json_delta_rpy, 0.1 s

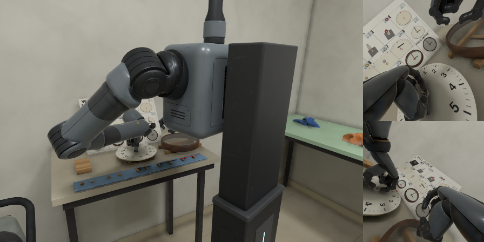R 489 -178 108, 41 12 -91, 87 26 42, 8, tips 17 29 108, 25 63 108, 6 44 75, -13 40 66. L 511 1 36, 0 1 -100, -90 43 1, 6, tips 17 -30 107, 25 -59 108, 6 -44 71, -13 -40 63. Base. Camera -386 535 483, 70 -66 -27, -68 -73 1

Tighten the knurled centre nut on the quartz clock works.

{"left": {"position": {"x": 0.4, "y": -0.8, "z": -0.1}, "rotation": {"roll": -0.1, "pitch": 0.0, "yaw": -10.6}, "grip": 0.00}}
